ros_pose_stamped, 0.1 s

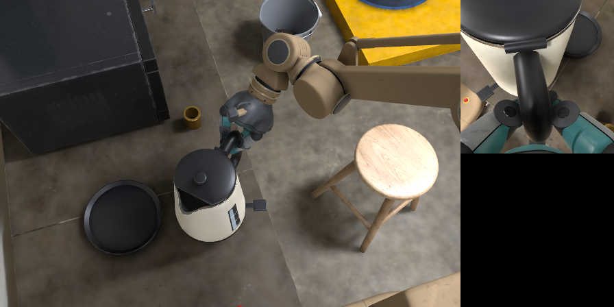R 537 383 1057, -36 61 -71, 93 19 -31, 33, tips 0 -7 118, 8 5 119, -55 32 121. Camera 139 506 1890, 41 -13 -90, -29 -96 0
pose: {position: {x: 0.5368, y: 0.3827, z: 1.0573}, orientation: {x: -0.627, y: -0.680, z: -0.111, w: 0.364}}
gripper: {position: 0.0329}
thumb: {thumb_x: 0.0000, thumb_y: -0.0073, thumb_z: 0.1176}
index: {index_x: 0.0084, index_y: 0.0048, index_z: 0.1191}
middle: {middle_x: -0.0551, middle_y: 0.0318, middle_z: 0.1209}

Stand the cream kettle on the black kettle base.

pose: {position: {x: 0.5380, y: 0.4255, z: 1.0649}, orientation: {x: -0.678, y: -0.619, z: -0.140, w: 0.372}}
gripper: {position: 0.0178}
thumb: {thumb_x: 0.0020, thumb_y: 0.0098, thumb_z: 0.1030}
index: {index_x: -0.0132, index_y: -0.0102, index_z: 0.0951}
middle: {middle_x: -0.0262, middle_y: 0.0159, middle_z: 0.1170}
